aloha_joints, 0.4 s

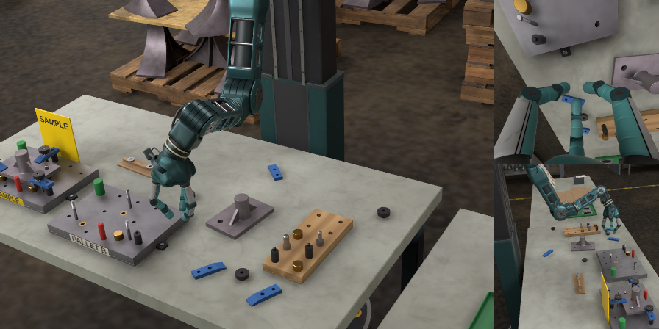R joints -14 16 98 -33 -89 -130, 501 42 117, 0 -1 -100, -73 68 -1, 26, tips 0 -21 152, 18 10 152, -19 11 152. Torso joints 811. Base. Camera 1520 1020 1080, -68 -51 -52, -56 82 -8
[-0.245, 0.271, 1.705, -0.577, -1.547, -2.264, 0.17, 0.000, -0.021, 0.152, 0.018, 0.010, 0.152, -0.019, 0.011, 0.152, 0.811, 0.000, 0.000, 0.000]

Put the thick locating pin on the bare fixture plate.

[-0.517, 0.264, 1.732, -0.662, -1.706, -2.090, 0.17, 0.000, -0.021, 0.152, 0.018, 0.010, 0.152, -0.019, 0.011, 0.152, 0.811, 0.000, 0.000, 0.000]
